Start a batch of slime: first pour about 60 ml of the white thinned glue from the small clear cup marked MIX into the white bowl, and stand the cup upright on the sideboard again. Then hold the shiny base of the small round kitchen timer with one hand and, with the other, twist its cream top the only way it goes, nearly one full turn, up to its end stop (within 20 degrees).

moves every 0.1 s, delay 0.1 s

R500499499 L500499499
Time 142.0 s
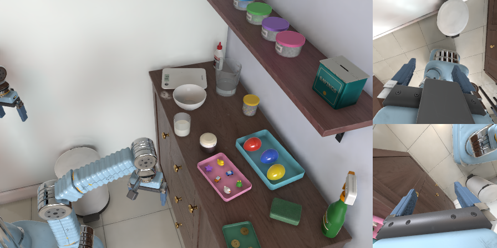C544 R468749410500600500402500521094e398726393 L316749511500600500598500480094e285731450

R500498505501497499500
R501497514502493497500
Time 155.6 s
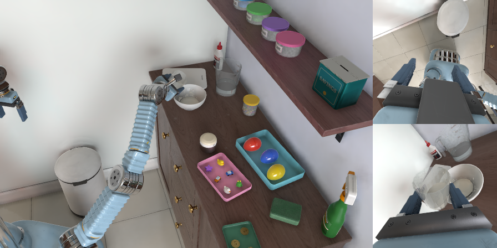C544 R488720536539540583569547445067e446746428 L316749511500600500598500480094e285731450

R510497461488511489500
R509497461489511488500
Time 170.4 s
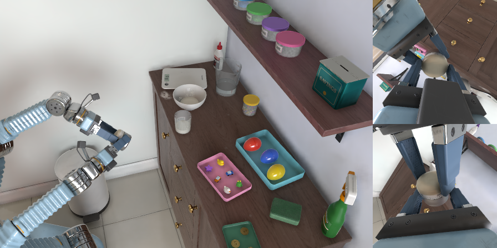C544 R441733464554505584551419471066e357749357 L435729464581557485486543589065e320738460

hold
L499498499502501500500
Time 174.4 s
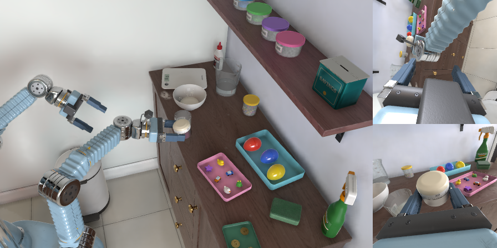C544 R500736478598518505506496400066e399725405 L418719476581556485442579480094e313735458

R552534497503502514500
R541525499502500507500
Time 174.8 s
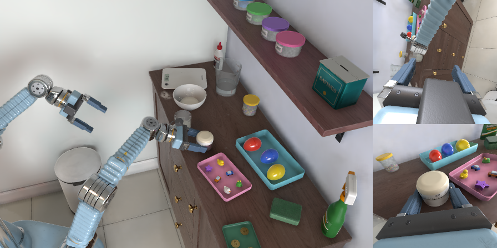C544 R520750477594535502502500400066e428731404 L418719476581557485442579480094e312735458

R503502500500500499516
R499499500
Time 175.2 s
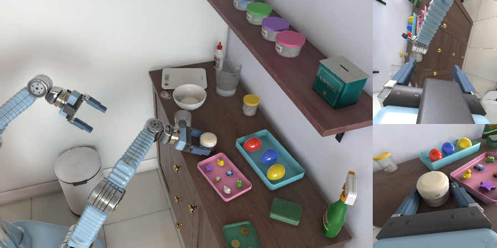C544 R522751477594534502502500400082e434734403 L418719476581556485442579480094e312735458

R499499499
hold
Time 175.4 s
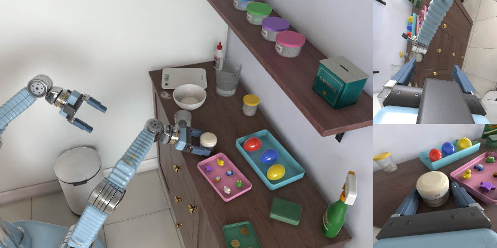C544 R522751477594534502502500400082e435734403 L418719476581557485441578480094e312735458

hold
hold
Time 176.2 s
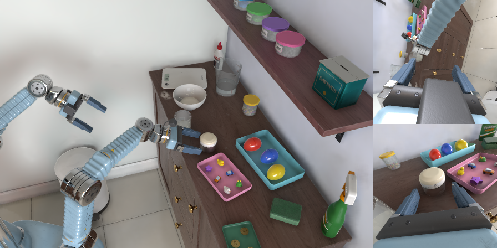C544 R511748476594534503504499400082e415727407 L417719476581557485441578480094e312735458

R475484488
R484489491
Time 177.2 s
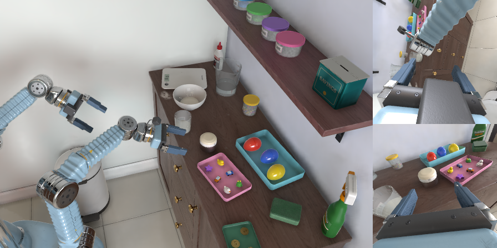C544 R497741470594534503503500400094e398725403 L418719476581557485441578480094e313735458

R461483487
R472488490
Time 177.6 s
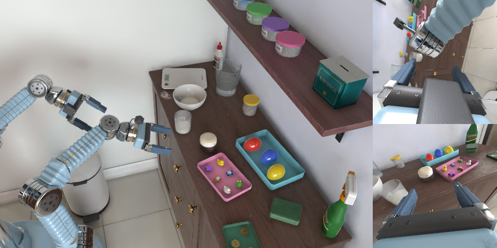C544 R483736465594534504504500400094e386726397 L418719476581557485441578480094e313735458

hold
hold
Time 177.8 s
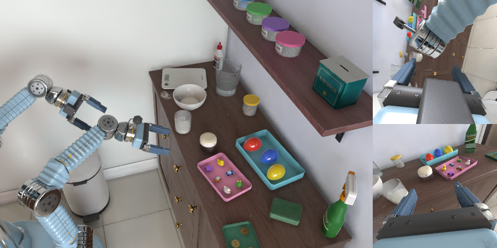C544 R483735465594534503503500400094e385726396 L418719476581557485441578480094e313735458

hold
hold
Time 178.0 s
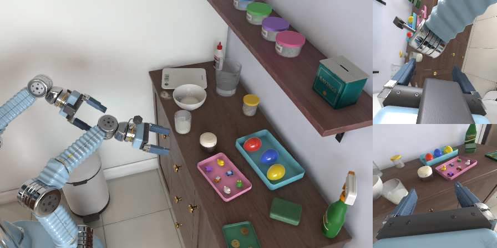C544 R483735465594535503503500400094e385726396 L418719476581557485441578480094e313735458

hold
hold
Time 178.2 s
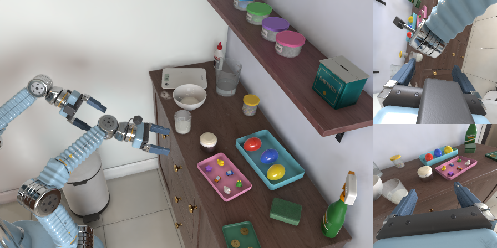C544 R483735465594535503503500400094e386726396 L418719476581557485442579480094e313735458

hold
hold
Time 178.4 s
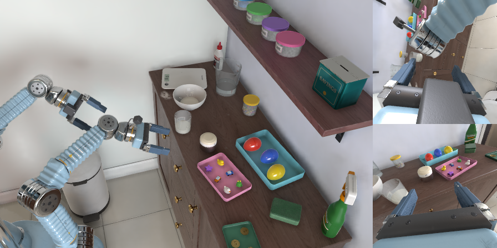C544 R483735465594535503503500400094e386726396 L418719476581557485442579480094e313735458

hold
hold
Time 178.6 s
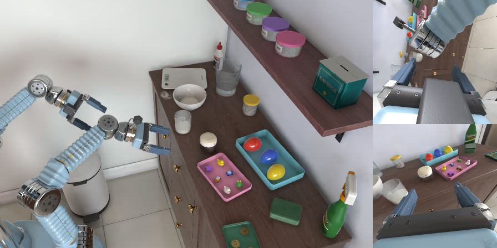C544 R483735465594535503503500400094e386726396 L418719476581557485442579480094e313735458

hold
hold
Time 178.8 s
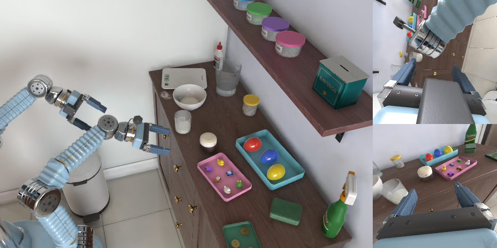C544 R483735465594535503503500400094e386726396 L418719476581557485442579480094e313735458

hold
hold
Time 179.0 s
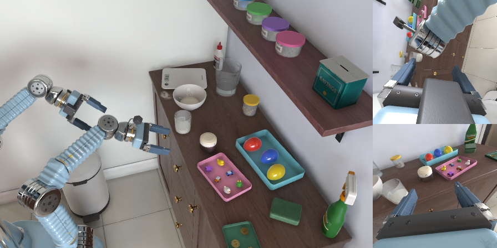C544 R483735465594535503503500400094e386726396 L418719476581557485442579480094e313735458

done
